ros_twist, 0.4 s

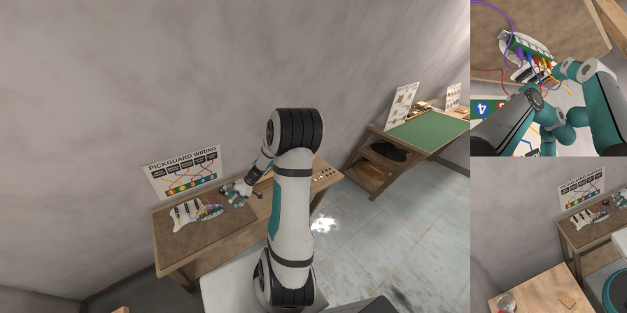R 452 -5 1015, 2 59 -81, 2 81 59, 39, tips 0 28 99, 19 -6 147, 16 21 108, -16 22 108, -19 -6 147. Base. Camera 19 154 1742, 69 -28 -67, -38 -93 0

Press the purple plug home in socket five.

twist: {linear: {x: -0.021, y: -0.005, z: 0.021}, angular: {x: -0.02, y: 0.00, z: 0.01}}
gripper: {position: 0.039}
thumb: {thumb_x: 0.000, thumb_y: 0.000, thumb_z: 0.002}
index: {index_x: 0.000, index_y: 0.000, index_z: 0.000}
middle: {middle_x: 0.000, middle_y: 0.000, middle_z: 0.000}
ring: {ring_x: 0.000, ring_y: 0.000, ring_z: 0.000}
little: {little_x: 0.000, little_y: 0.000, little_z: 0.000}
cmd_vel: {linear: {x: 0.000, y: 0.000}, angular: {z: 0.000}}
